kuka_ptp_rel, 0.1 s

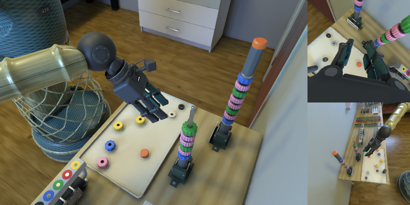R joints 89 54 91 113 66 61 41, 810 -176 196, 54 23 -81, 40 -92 0, 40. Torso joints 566. Camera 995 -513 663, -33 57 -75, 87 49 -2

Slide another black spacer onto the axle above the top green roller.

PTP_REL {A1 -0.65, A2 -1.60, A3 -0.34, A4 0.11, A5 0.62, A6 2.08, A7 1.21}
